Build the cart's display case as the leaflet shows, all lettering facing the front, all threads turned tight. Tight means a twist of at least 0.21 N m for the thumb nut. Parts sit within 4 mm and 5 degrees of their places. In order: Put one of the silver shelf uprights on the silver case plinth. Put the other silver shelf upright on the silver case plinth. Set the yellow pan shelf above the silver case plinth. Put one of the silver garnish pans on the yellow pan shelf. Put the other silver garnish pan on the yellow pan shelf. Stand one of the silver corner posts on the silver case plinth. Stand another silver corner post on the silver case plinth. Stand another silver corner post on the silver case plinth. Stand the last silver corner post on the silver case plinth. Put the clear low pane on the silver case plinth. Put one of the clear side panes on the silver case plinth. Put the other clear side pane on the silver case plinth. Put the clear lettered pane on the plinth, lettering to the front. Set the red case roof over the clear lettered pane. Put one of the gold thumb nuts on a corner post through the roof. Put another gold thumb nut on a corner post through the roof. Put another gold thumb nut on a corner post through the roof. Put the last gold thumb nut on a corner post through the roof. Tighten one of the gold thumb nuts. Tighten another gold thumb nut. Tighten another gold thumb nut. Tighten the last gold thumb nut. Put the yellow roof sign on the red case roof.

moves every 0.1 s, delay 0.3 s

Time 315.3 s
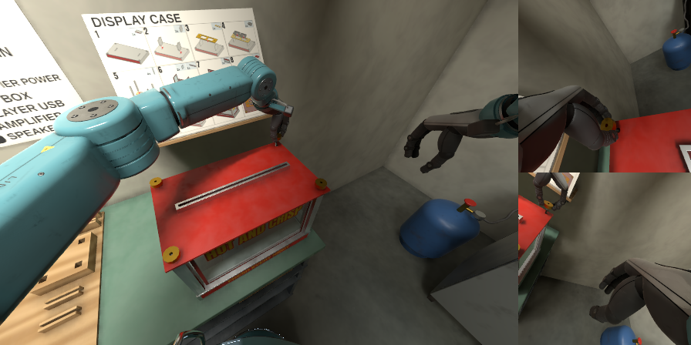C545 R590570328500600500499500600036t515521624i521572625m504572626e634546250 L514584373500600500449500414022t515473624i521436625m503437625e449540302 E500545

L500504500
L500507500
L500509500
L500506500
L500502500
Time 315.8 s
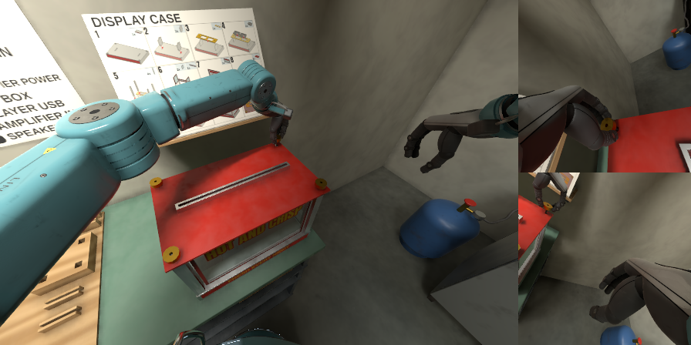C545 R590570328500600500499500600036t515521624i521572625m504572626e634546250 L514586373500600500449500414022t515473624i521436625m503437625e448541303 E500545

hold
hold
L500502500
L500504500t500490498i500506498m501505498
Lt500497499i500502499m500502499
Lt500501500i500499500m500499500
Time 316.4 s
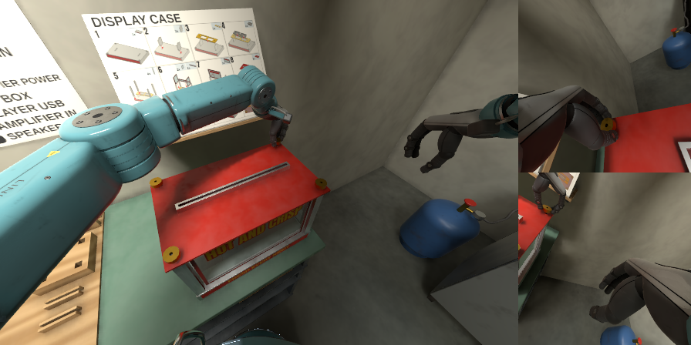C545 R590570328500600500499500600036t515521624i521572625m504572626e634546250 L514589373500600500449500414022t515473624i521436625m503437625e448542303 E500545

Lt500501500i500498500
Lt500501500i500498500m500498500
Lt500502500i500498500m500498500
Lt500505500i500494500m500493500
Lm500493500
Lt500502500m501495500
Li500498500
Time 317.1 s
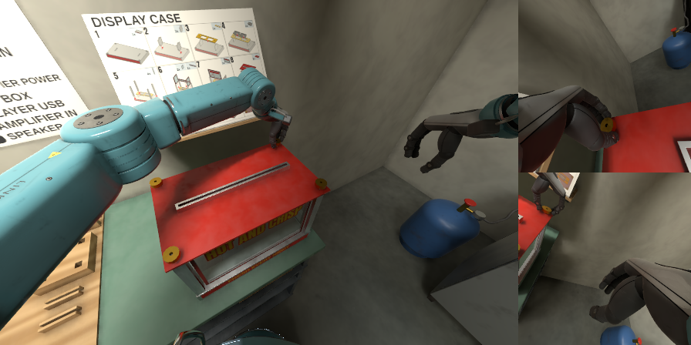C545 R590570328500600500499500600036t515521624i521572625m504572626e634546250 L514590373500600500449500414027t515476624i521433625m503434625e448543303 E500545

L500498500
L500484500
L499469499500499500500t500501500i500499500m500499500
L492466495500495500500e491478501
L483471491499490500500e478478499
